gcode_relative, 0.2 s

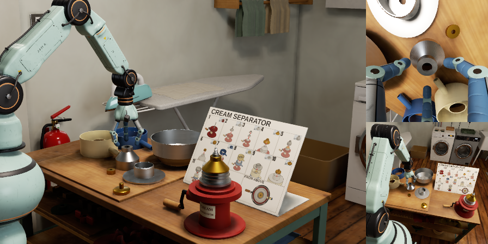R 509 24 118, 1 0 -100, -40 91 -1, 68, tips 0 -42 147, 36 21 146, -36 21 147. Base. Camera -715 -1511 721, 68 68 -26, 71 -71 0

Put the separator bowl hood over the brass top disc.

G91 G1 X0.1 Y0.4 Z-8.2 A0.0 B0.0 C0.0 S61.9
M100 (thumb) 0.0 5.9 0.2
M100 (index) -4.0 -1.9 0.1
M100 (middle) 4.6 -2.7 0.1
